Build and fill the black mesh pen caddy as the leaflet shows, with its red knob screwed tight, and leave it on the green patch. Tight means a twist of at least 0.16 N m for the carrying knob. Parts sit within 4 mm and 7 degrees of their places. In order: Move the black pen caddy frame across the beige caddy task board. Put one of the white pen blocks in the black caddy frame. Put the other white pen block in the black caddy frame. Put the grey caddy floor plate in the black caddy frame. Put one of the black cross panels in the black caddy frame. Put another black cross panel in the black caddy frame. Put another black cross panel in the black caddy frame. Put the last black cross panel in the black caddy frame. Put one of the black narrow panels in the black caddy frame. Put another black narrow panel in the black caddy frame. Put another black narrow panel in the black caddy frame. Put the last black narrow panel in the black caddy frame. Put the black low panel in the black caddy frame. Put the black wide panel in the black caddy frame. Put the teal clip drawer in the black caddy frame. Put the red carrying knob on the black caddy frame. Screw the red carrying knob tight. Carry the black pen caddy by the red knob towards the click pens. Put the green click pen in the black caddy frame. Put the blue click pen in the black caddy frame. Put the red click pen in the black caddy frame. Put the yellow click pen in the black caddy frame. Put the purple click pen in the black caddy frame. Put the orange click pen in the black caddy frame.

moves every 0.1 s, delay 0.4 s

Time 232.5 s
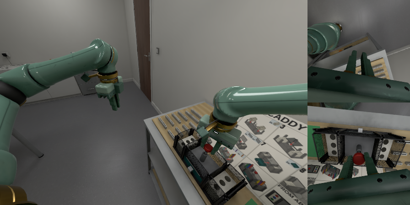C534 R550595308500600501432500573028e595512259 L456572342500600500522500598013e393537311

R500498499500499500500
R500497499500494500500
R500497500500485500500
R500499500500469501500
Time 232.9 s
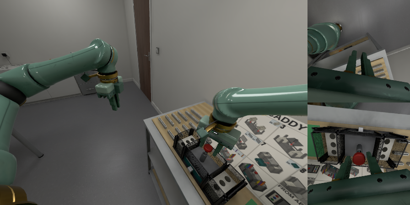C534 R550596308501600500432501573039e594512259 L456572341500600499522500598013e392536311

R499499499500454501500
R499500499500447501500
R500500500500446501500
R500500500500446500500
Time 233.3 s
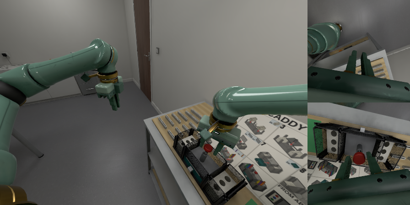C534 R550595308500600500416500555039e596515259 L456572341500600500522500598013e393536311

R500500500500446500500
R499500499500446501500
R500500499500446501500
R500500499500446500500
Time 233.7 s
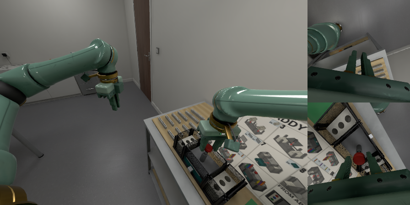C534 R550595308500600500401500490039e600521260 L456572341500600500522500598013e392536311

R499500500500446500500
R499500500500446500500
R500500500500446501500
R500500499500446501500
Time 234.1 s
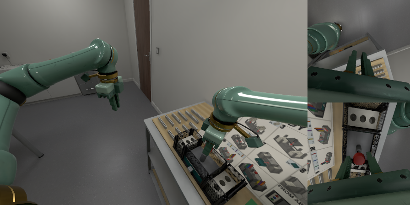C534 R550595308500600500437500422039e603530260 L456572341500600500522500598013e392537311

R500500499500446500500
R500500499500446500500
R499500500500446501500
R500499500500446501500
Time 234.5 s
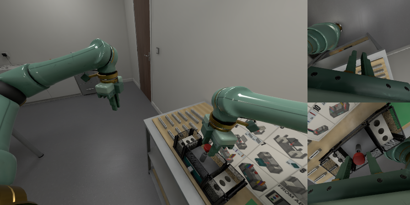C534 R550595308500600500511500401039e604538261 L456572341500600500522500598013e392537311

R500499500500446500500
R500500499501446500500
R499500499500446501500
R500500499500446501500
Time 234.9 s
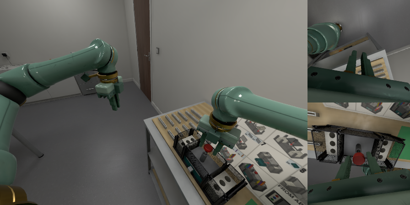C534 R550595308500600500584500446039e604547261 L456572341500600500522500598013e392536311

R500500500500446501500
R500500500500446500500e494521501
R499499500500446500500
R499500499500446500500e495513501
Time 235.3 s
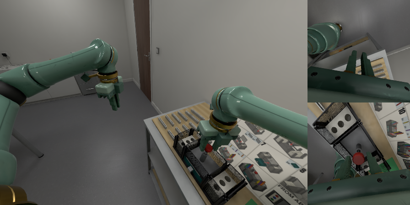C534 R550595308500600500599500512039e604553262 L456572341500600500522500598013e392537311

R500500499500449501500
R500500500500468500500
R500500500500488500500
hold
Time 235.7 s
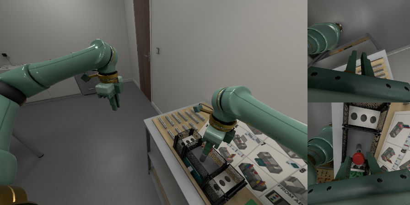C534 R550595308500600500561500579039e601561262 L456572342500600500522500598013e393537311

R500499499500500500461
hold
hold
hold
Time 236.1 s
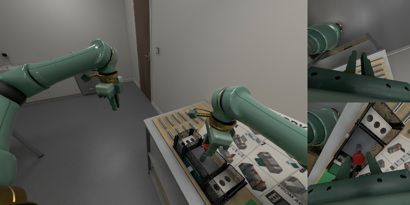C534 R550595308500600500526500597039e600564262 L456572342500600499522500598013e393537311

R500500500500502500500
R500502500500508500500
R500504500500518500500
R501504500500533500500
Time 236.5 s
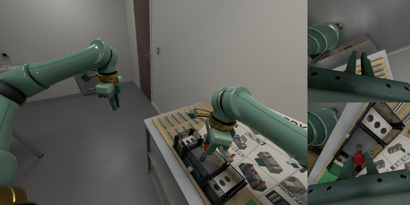C534 R550595308500600500526500597028e600564262 L456572342500600499522500598013e393537311

R501504500500547499500
R501505499500554499500
R501505499500555499500
R500505499499555499500
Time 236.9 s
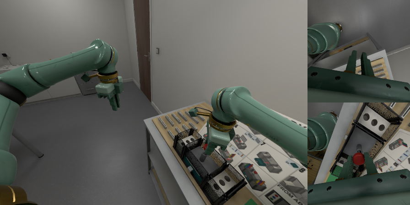C534 R550595308500600500543500590028e601563263 L456572342500600500522500598013e393537311

R500505499499555499500e502485500
R500505499499555499500e502486500
R500505499499555499500e501484500
R500505499499556499500e500482500
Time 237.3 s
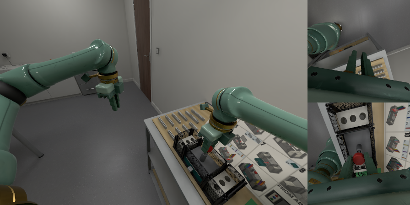C534 R550595308500600500593500536028e603555262 L456573342500600500522500598013e393537311

R500505499499556499500e500483500
R500505499499555499500
R500505499498555499500
R500505499498555499500
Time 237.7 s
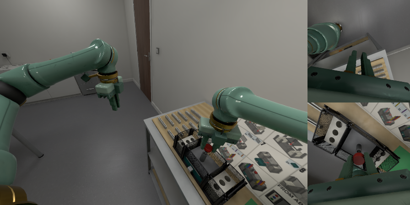C534 R550595308500600501591501458028e604548261 L456572342500600500522500598013e393537311

R500505499499555499500
R500505499499555499500
R500505499499556499500
R500505499499556499500
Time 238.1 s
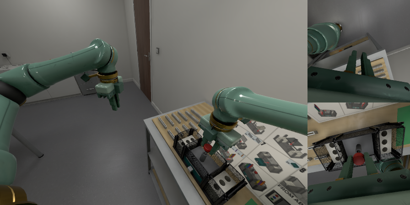C534 R550595308500600501534501406028e605540261 L456572341500600500522500598013e393537311

R500505500499555500500
R500505500499555500500
R500505500499554499500
R501505500499547499500
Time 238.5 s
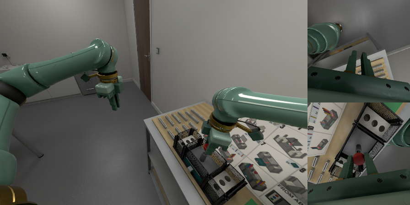C534 R550595308500600501456501410028e603531261 L456572342500600500522500598013e393537311

R501505500499540500500
R501505500500536500500
R501505500499533499500
R501505500499522499500
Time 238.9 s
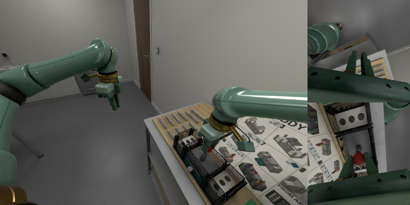C534 R550595308500600501406501467028e601523260 L456572342500600500522500598013e393537311

hold
hold
hold
R501498500500502500500
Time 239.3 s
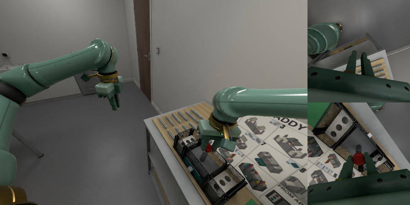C534 R550595308501600500401501515029e598517260 L456572341500600500522500598013e393536311

R501490499
R503480498
R504469495501499500500
R511461486501496500500
R520463477500493500500
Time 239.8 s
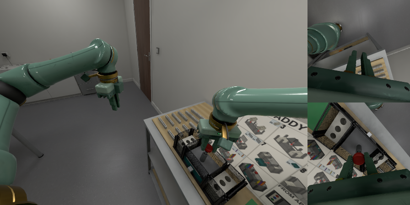C534 R550595308501600500401501517028e597517259 L456572341500600499522500598013e393536311

R526468473500492500500
R524473475500493500500
R517478482500495500500
R509484488500497500500
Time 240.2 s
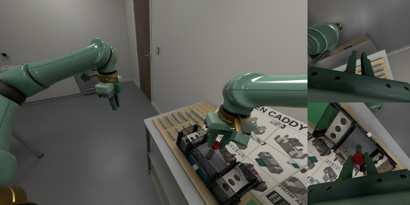C534 R555582302500600500401500513028e602511251 L456572341501600499522500598013e393536311

R504490494
R501494498
hold
hold
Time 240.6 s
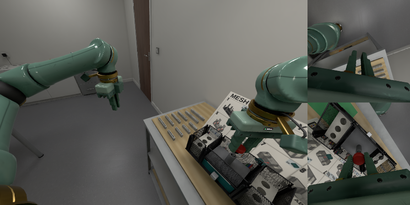C534 R562575295500600500400500505028e608508242 L456572341500600499522500598013e392536311

hold
hold
hold
R499495499
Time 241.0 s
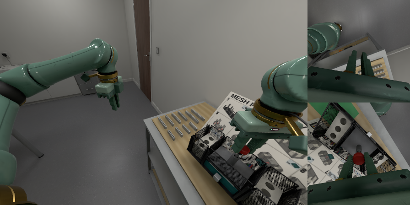C534 R563575294500600500400500505028e609508240 L456572341500600499522500598013e392536311

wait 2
R499492498e499496499 L499497498e499494498
R499485498e499491498 L499490498e499488497
R499479498e498486497 L499483498e500483497
R499478498e498485498 L499483498e501483497
R499485499 L499489499e501489499
L500496500e501495500
R500497500
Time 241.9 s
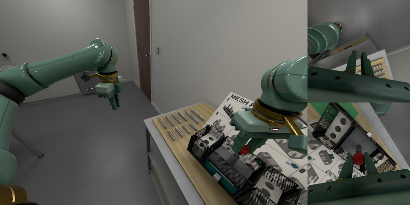C534 R563575294500600500400500505028e609509240 L456572342500600499522500598013e392536310

hold
hold
hold
hold
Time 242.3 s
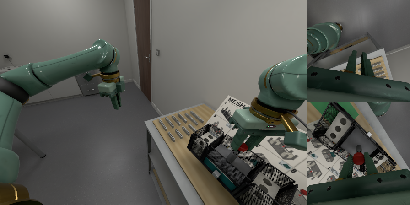C534 R564575297500600500400500505028e610510242 L457573344500600499522501598013e394536312

hold
B500501497
B500505486
B501511470
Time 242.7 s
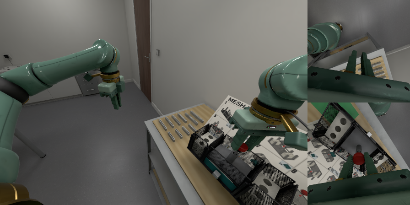C534 R564575297500600500400500505028e610510242 L457573344500600499522500598013e394536312

B502516454
B502521441
B503524433
B503525430
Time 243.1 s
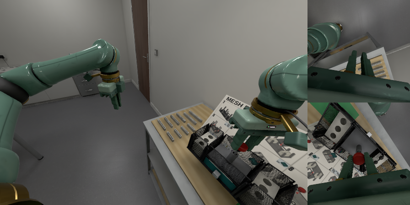C534 R564575297500600500400500505028e610510243 L457573344500600500522500598013e393536311

B503523433
B502521440
B502517452
B501512468
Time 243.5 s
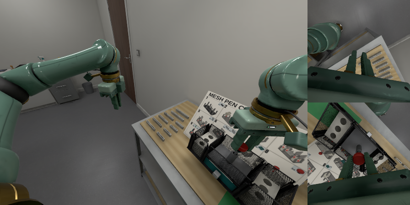C534 R564575297500600500400500505028e610510242 L457573344500600499522500598013e394536312

B501506485
hold
hold
hold
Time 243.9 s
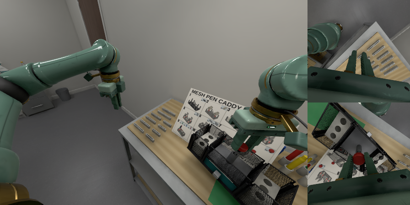C534 R564575296500600500400500505028e610510242 L457573344500600499522501598013e394536312

hold
R507500490500497500500
R517506480500495500500
R526512470499493500500
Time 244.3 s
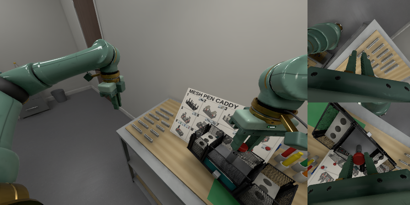C534 R564575297500600500400500505028e610510242 L457573344500600499522500598013e393536312

R530514466499492500500
R531516465499491500500
R530516466499491500500
R530515466499491499500
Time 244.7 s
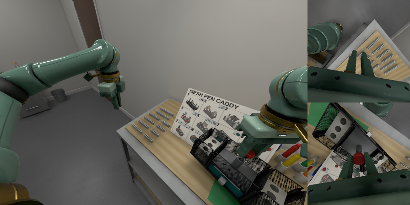C534 R569578291500600500400500500028e614512238 L457573344500600499522501598013e394536312

R529515467499491499500
R522516474499493500500
R512515483
R504507493500498500500
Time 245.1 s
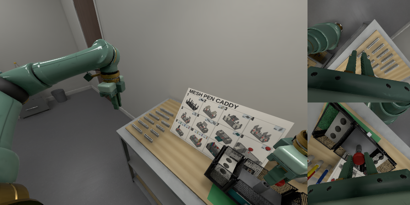C534 R582587278500600500401500487028e624522223 L457573344500600499522500598013e393536312

hold
hold
hold
hold
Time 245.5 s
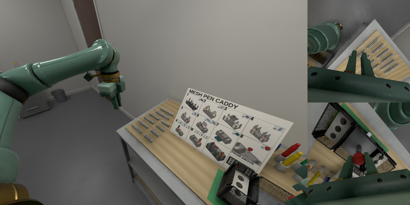C534 R590596268501600499402500478028e629532209 L457573344500600499522500598013e393536312

hold
hold
R500501500500501500500
R500507500
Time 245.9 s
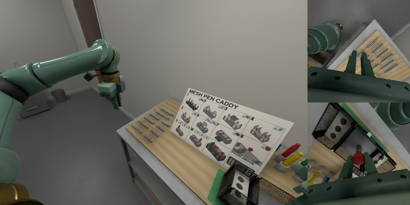C534 R590596268501600499402501478028e629532209 L457573344500600499522500598013e393536312

R499508500
R499505499
R499503499501500500500
R499502499
R499500499
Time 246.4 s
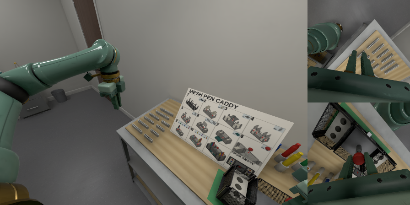C534 R590600269501600499402501479028e629533210 L457573344500600499522500598013e393536312

R499497499
hold
hold
R500501499499500500510
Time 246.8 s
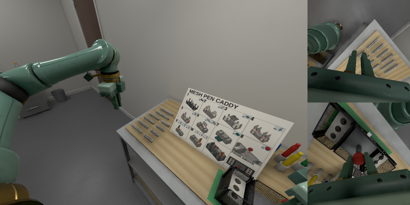C534 R590602269501600500402501479028e629535210 L457573344500600499522500598013e394536312

hold
hold
hold
hold
hold
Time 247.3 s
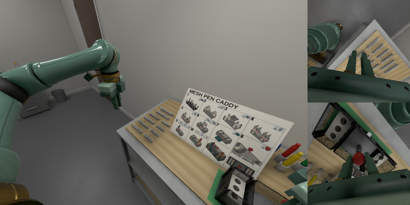C534 R590602269501600500402501479038e629535210 L457573344500600500522500598013e394536312

R500483500
R503470501501501500500
R517472509502507500500
R533484517503513499500
R544494523503516499500
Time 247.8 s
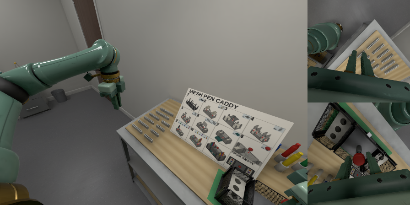C534 R591603269501600499402501479038e629535210 L457573344500600499522500598013e394536312

R548500526504517499495
R549503526504518499500
R549503526504518498500e499499509
R549503526505518498500
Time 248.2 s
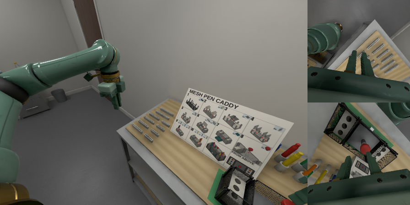C534 R600592274501600502400502491038e629532207 L457573344500600500522500598013e394536312

R550502526505519498500
R550503526505519498500
R550503526505518498500
R550503526504518497500
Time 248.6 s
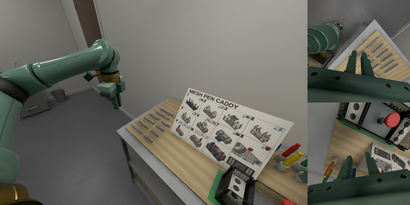C534 R618593283503600506401502514033e629533209 L457572344500600500522500598013e394536312

R550503526504518497500
R550503526505518497500
R548504525505518498500
R537508520504514498500
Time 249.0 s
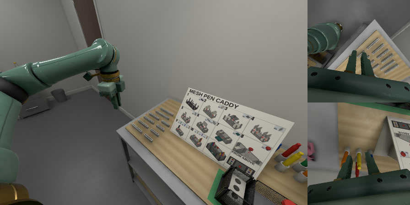C534 R641594295507599511410501543033e628533219 L457572344500600500522500598013e394536312

R525511513503509498500
R513508506502505498500
R504503502
hold
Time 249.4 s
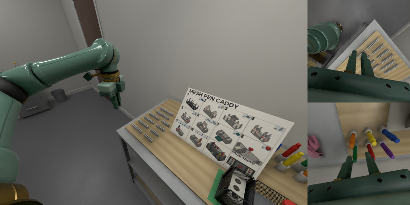C534 R659595304511598514422500563033e625536231 L457572344500600500522500598013e394536312

R500500500
R501501500
R501510499501499499500
R501519498501499498500e502505496
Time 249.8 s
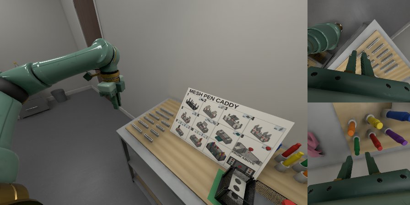C534 R666599308514598515428500569033e623539237 L457572344500600500522500598013e394536312

R501525497e501507498
R500525499
R499521499
R499514500
